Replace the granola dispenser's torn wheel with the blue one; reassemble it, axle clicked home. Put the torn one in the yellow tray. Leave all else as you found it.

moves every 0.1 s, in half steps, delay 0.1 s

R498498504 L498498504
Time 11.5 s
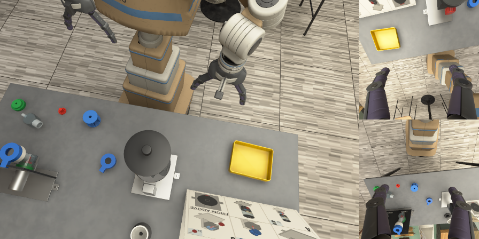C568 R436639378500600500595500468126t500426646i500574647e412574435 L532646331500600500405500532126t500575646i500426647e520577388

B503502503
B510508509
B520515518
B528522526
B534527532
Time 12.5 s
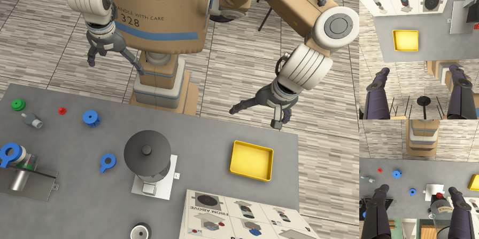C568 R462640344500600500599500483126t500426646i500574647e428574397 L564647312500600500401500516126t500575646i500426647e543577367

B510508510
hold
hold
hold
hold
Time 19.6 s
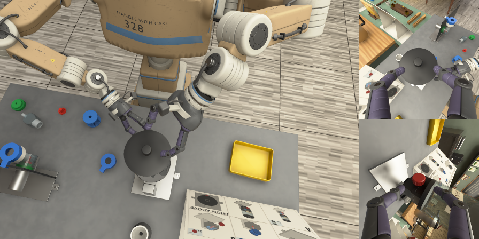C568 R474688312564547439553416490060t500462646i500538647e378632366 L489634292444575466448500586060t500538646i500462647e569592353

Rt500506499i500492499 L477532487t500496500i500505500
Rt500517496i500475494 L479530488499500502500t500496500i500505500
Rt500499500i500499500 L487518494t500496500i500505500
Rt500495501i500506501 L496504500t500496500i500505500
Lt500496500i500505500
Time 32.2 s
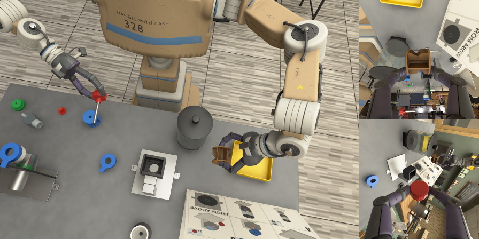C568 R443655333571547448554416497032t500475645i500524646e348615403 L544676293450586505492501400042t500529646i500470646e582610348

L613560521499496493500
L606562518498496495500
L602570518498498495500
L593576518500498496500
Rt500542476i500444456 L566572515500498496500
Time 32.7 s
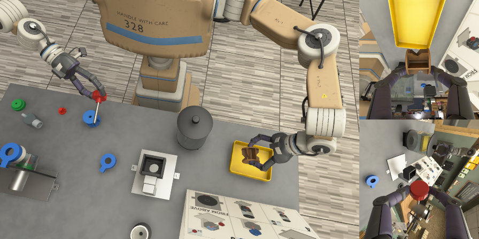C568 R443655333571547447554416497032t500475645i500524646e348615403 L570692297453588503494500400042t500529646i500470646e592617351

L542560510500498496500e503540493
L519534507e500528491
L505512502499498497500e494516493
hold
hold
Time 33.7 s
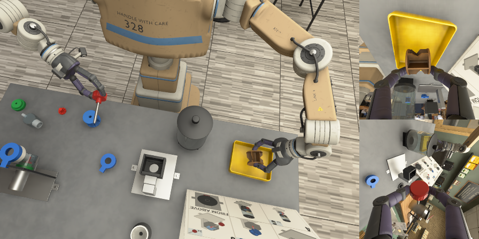C568 R443655333571547448554416497032t500475645i500524646e348615403 L578709298455589502496500400042t500529646i500470646e594628351

L496532505
L498518504
L499506502
hold
hold
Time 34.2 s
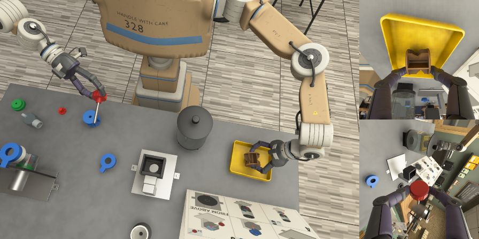C568 R443655333571547447554416497032t500475645i500524646e348615403 L577715298455590502496500400042t500529646i500470646e595632350

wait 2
L497496503
L495494502
hold
L497496503
hold
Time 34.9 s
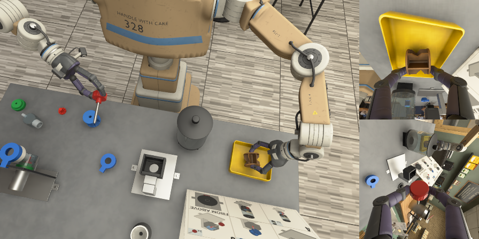C568 R443655333571547447554416497032t500475645i500524646e348615403 L577715298456590502496500400042t500529646i500470646e595632350

hold
Lt500490497i500515496
Lt500498500i500503500
Lt500502500i500498500
Lt500504500i500497500
Lt500508500i500493500
Lt500510500i500491500
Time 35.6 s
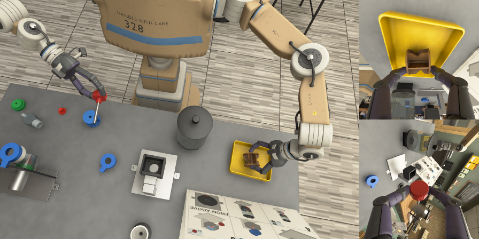C568 R443655333571547447554416497032t500475645i500524646e348615403 L577715298456590502496500400047t500531646i500467647e595632350

Lt500507500i500494500
hold
hold
hold
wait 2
L498470504t500490500i500510500
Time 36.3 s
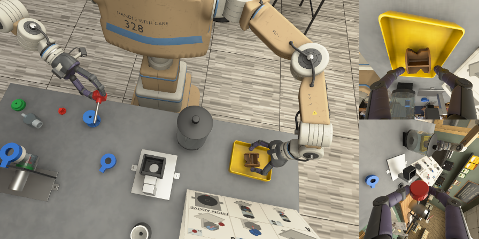C568 R443655333571547447554416497032t500475645i500524646e348615403 L577715298456590502496500400064t500540646i500460647e595632350

L497444503t500488500i500512500
L484428501499500502500t500488500i500512500
L469426501501500503500t500488500i500513500
L444418498500500504500t500488500i500513500
L422414497502502505500i500509500
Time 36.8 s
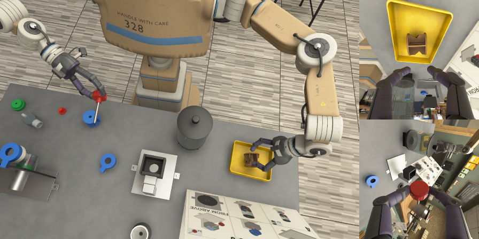C568 R443655333571547447554416497032t500475645i500524646e348615403 L573700298454589501496499400031t500524646i500476647e595624351

L408416500502502505500t500495499i500508498
L400420503502502505500t500496500i500505499
L394428506501502507500t500495498i500508497e476464495
L393436508501502507500t500499501i500501501
L389442511501502507500t500496499i500507498
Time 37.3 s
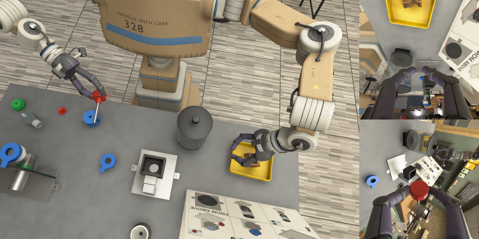C568 R443655333571547448554416497032t500475645i500524646e348615403 L548681297450587503495500400010t500514645i500487645e591615351

L386448514500502509500t500502501i500498501
L382456518500502509500t500501501i500498501
L382464523500502509500t500502501
L380472527500502509500
L383480530501502512500
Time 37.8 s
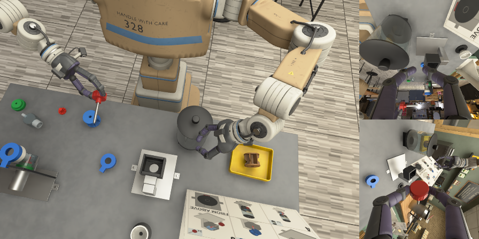C568 R443655333571547447554416497032t500475645i500524646e348615403 L517669301445584504493500400012t500515646i500486646e583611348

L382492536501502512500
L383502539499502511500
L385514544499502511500
L388524548499500511500
L393536552499500511500
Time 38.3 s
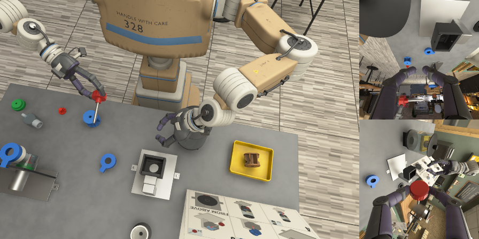C568 R443655333571547447554416497032t500475645i500524646e348615403 L486670310439579506491500400012t500515646i500486646e574616342

L400544551500502509500
L405556553500502509500
L409564555500502509500
L416570554500500509500
L420574554499500506500
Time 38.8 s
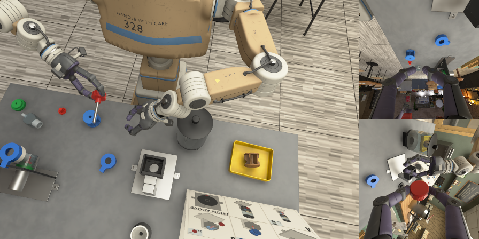C568 R443655333571547447554416497032t500475645i500524646e348615403 L460684323433574507490500401012t500515646i500486646e560628337

L424580551499500506500
L426584547
L429588545500500504500e431562510
L432588539498502504500e431558517
L439578527498500504500e438554520
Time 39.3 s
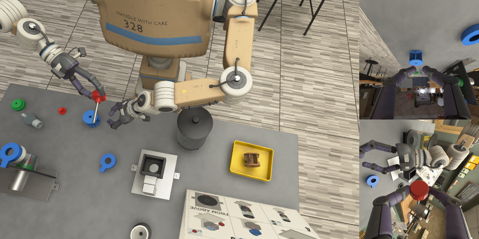C568 R443655333571547447554416497032t500475645i500524646e348614403 L439705336430571508489501401012t500515646i500486646e544644337

L450564519498500504500e446544522
L473538507
hold
L504502500
hold
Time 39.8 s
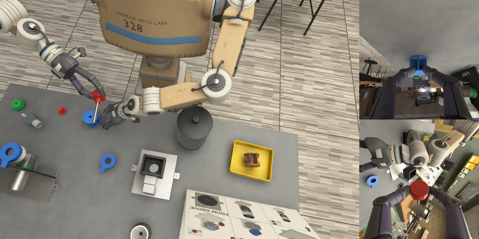C568 R443655333571547447554416497032t500475645i500524646e348614402 L429716339429570508489500401012t500515646i500486646e533652341

hold
hold
L504498500
L507498499
hold
hold
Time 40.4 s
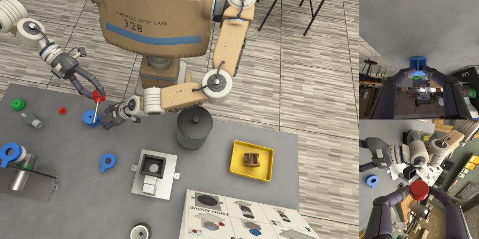C568 R443655333571547447554416497032t500475645i500524646e348614402 L430717338429570508489500401012t500515646i500486646e533652341

hold
L490510507
L477522512499500502500
L473526512
L477522507
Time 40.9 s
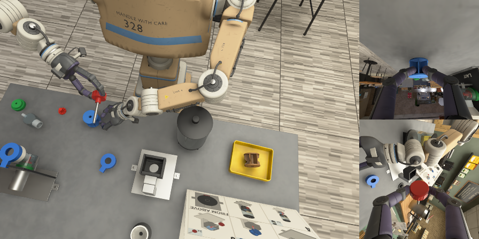C568 R443655333571547447554416497032t500475645i500524646e348614402 L427720339428569508489500401012t500515646i500486646e531654342

L480520506
L480518506
L489510504
hold
L504498502
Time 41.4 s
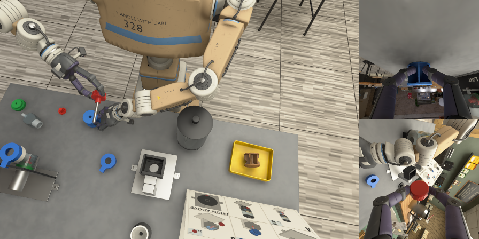C568 R443655333571547447554416497032t500475645i500524646e348614402 L422725340428569508489500401012t500515646i500486646e524657346

hold
Lt500495500i500505500
L501496503
Lt500495500i500505500
Lt500495500i500505500
Lt500495500i500505500
Lt500495498i500508497
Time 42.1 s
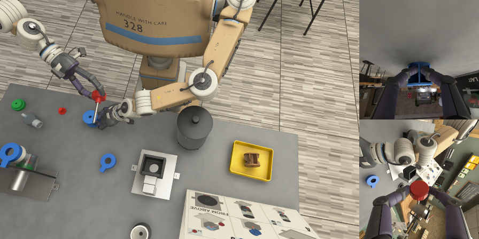C568 R443655333571547447554416497032t500475645i500524646e348614402 L422725340428569508489500401001t500509646i500491647e524658346

L504496502t500484491i500524486
L504486502t500474483i500537472
L504474502t500472481i500540469
L515460500496502500500t500472481i500541469
L528446497489504499500
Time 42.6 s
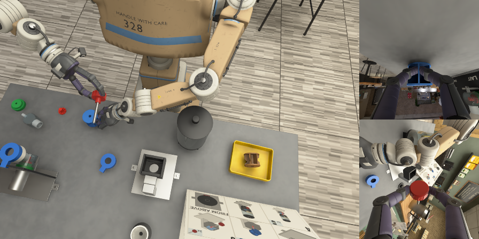C568 R443655333571547447554416497032t500475645i500524646e348614402 L422723340428569508489500401000t500506645i500493646e525656345

L549428489481508498500
L563418483475510497500t500473482
L574416472469514497500
L577424467464516492500
L580424460458520492500
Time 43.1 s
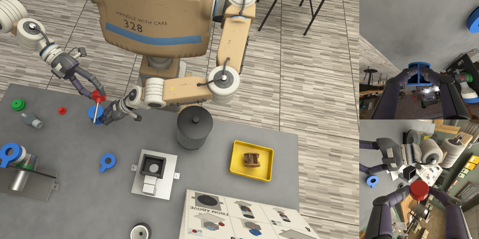C568 R443655333571547448554416497032t500475645i500524646e348614402 L434706336430571500482482403000t500506645i500493646e538644338

L578432454452522489500
L579438448448526485500e550422501
L579442444444528479500e541420508
L577444438439530474500e536426512
L576446434435532470500e532430517
